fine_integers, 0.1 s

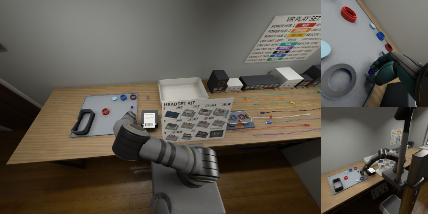R 431 332 803, 0 0 -100, 99 15 0, 19, tips 13 24 104, 18 55 105, 3 56 105. Base. Head -5 55. Camera 11 154 1539, 57 -5 -82, -9 -100 0
43114,33198,80303,-20458,-23809,-17,1949,1288,2358,10409,1803,5536,10527,339,5599,10537,0,0,0,-893,9598

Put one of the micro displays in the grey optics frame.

43139,33213,80286,-20459,-23808,-17,431,1367,3638,10058,1688,4536,10227,343,4984,10321,-2,-13,-1,-894,9596
